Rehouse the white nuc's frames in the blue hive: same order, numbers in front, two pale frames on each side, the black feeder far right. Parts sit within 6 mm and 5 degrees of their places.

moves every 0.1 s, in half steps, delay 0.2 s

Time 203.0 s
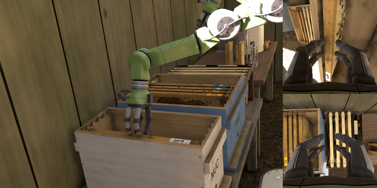C519 R578559654456587523546500589025t518479647i518521647m482521647r482479647e659541596 L484619483483593467542537582028t519522647i518478647m482478647r482522647e568537499

L505508505r500500499
L505506507
hold
hold
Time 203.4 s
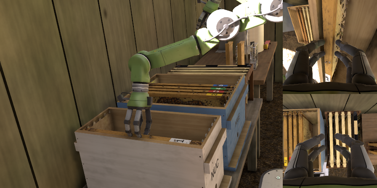C519 R578559654456587523546500589025t518479647i518521647m482521647r482479647e659541596 L484620483482593466542538582027t519522647i518479647m482479646r482522647e568537499

hold
Lt500494500i500505500m500505500r500496500
hold
Lt500494500i500505500r500496500
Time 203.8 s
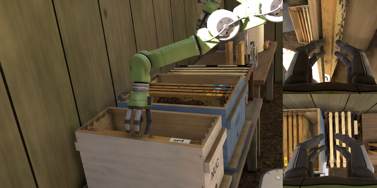C519 R578559654456587523546500589025t518479647i518521647m482521647r482479647e659541596 L484621483482592466542538582028t519522647i518478647m482478646r482522646e568537500

Lt500494500i500506500m500505500r500496500
Lt500494500i500506500m500505500r500496500
Lt500500499m500505500r500496501
Li500508499m500506499r500496500
